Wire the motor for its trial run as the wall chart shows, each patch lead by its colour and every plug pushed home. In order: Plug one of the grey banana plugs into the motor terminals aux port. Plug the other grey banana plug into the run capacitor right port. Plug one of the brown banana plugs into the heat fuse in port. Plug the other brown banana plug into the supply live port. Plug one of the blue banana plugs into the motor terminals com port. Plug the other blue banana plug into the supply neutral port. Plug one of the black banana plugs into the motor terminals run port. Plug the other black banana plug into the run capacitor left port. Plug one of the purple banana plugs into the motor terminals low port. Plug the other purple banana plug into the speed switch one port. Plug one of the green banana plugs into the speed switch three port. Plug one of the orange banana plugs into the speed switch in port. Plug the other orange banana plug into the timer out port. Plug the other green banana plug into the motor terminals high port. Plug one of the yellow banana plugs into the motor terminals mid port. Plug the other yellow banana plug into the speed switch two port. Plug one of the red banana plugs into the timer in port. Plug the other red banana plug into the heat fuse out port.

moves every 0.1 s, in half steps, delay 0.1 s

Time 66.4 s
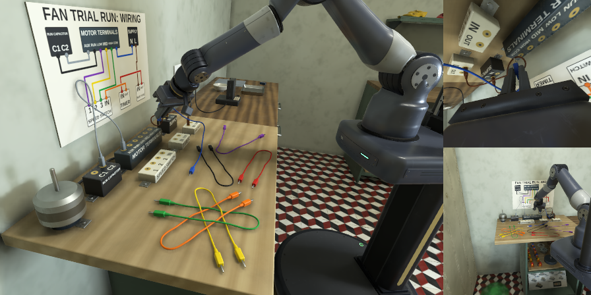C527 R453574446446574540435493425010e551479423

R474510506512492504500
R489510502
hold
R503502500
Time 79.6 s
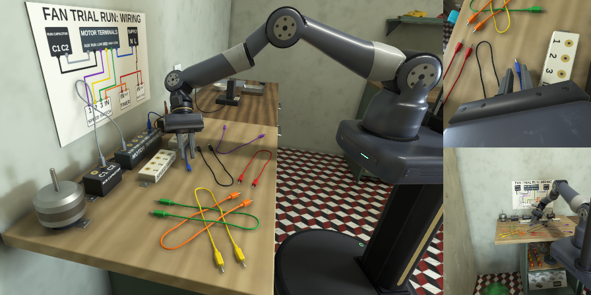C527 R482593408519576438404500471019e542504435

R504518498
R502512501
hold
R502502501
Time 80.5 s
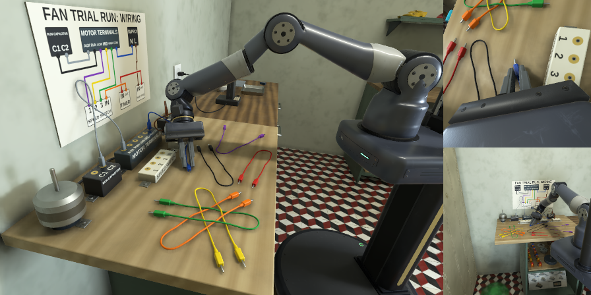C527 R483598406519576437404501471010e541507435

hold
hold
R502476504508500503500
R503450507519498508500
R499428522535494516500
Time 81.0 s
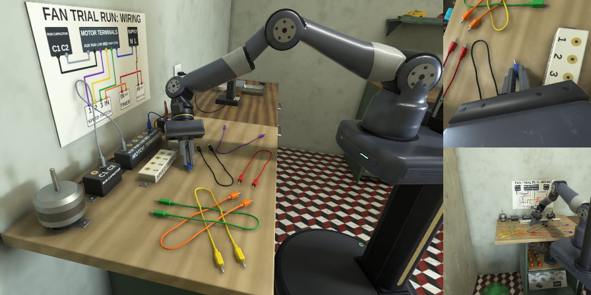C527 R483595407518578441404500471010e542505434

R498426540549492521500
R495436565557492524500
R495450585558492525500
R493462599557492527500
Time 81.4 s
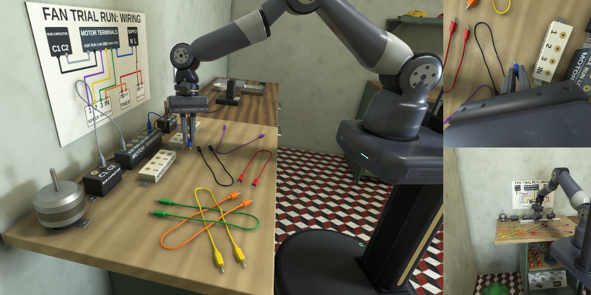C527 R482581417507596474406497465010e549483429

R492464607558490529500
R492466613556488528500
R492464617556484528500
R490462623554480527500
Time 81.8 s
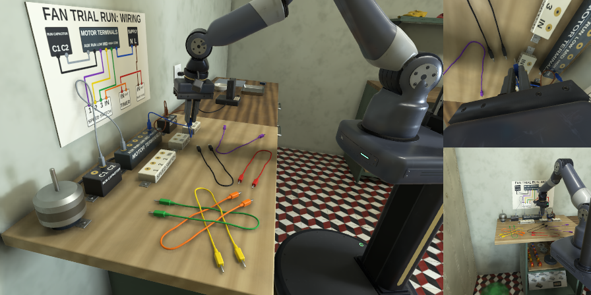C527 R481574441487598515410495456010e558470428

R486462625552474527500
R461476620546470528500
R432492604542464528500
R405516570536460526500
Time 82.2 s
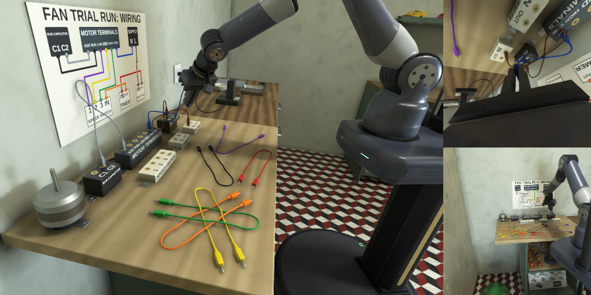C527 R474567466462582543422497437010e562465432

R392532540530458524500
R413540521518472516500
R443540513
R473530507502498504500
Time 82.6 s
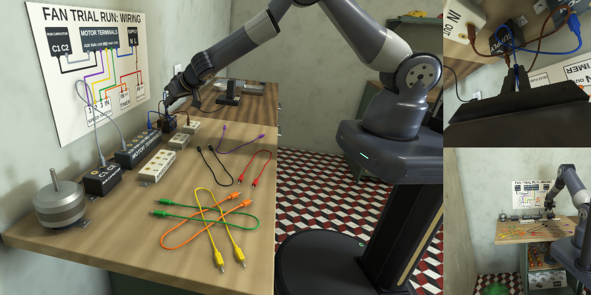C527 R454574475441567545440501420010e553478437

R490518503
R499506502
R502502501
hold
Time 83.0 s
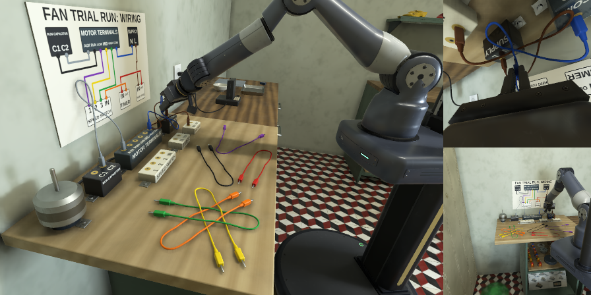C527 R452577475440566545440501420010e550483438

hold
hold
R497480493
R492458487
R488448482
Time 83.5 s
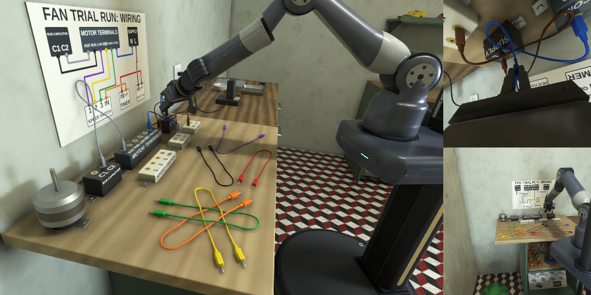C527 R452576475440566545440501420010e551483438

R492454484
R494470491
hold
hold
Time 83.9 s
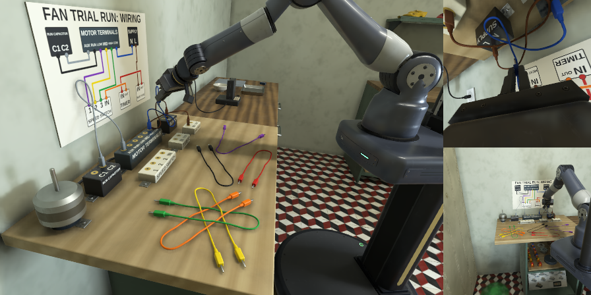C527 R449567472440567545440501420010e552479435

hold
R501480491
R500460483
R499450477
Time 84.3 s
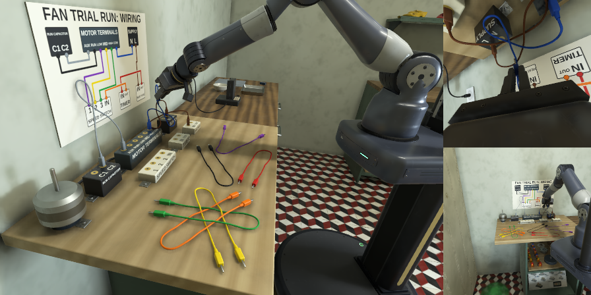C527 R449565470440566545440501420010e553478435

R499454477
R501470486
hold
hold
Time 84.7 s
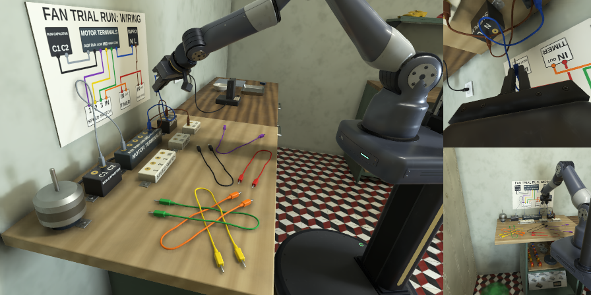C527 R449557467440567545440501420010e555474432

hold
R505512504
R506526505498502499500
R509540509
R510546510
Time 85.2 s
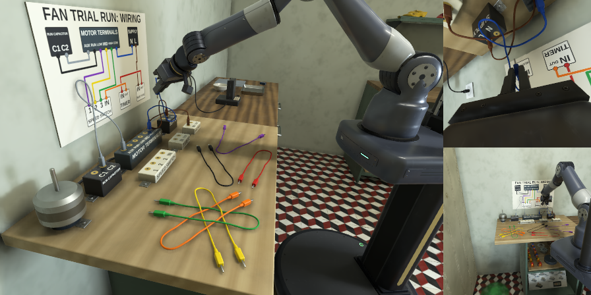C527 R449560467441567545440501420010e555475433

R511548508
R510548507
R508546506
R506544505
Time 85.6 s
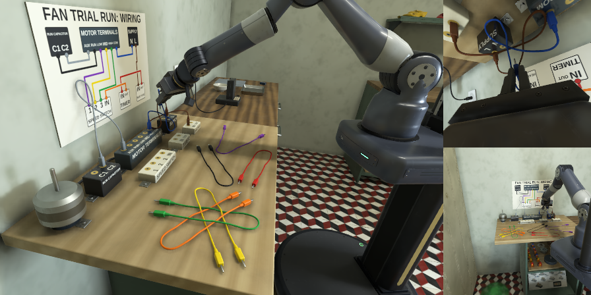C527 R451571469441567545439500420010e552479434

R505536504
R504528505
R503516507
R502508511
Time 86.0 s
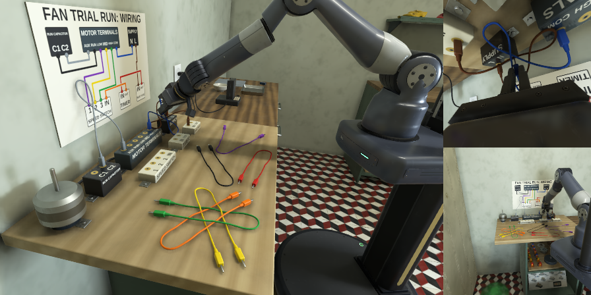C527 R452579470441567545439500420010e550484435

R501502516
R503500520
R503498520
R503498517
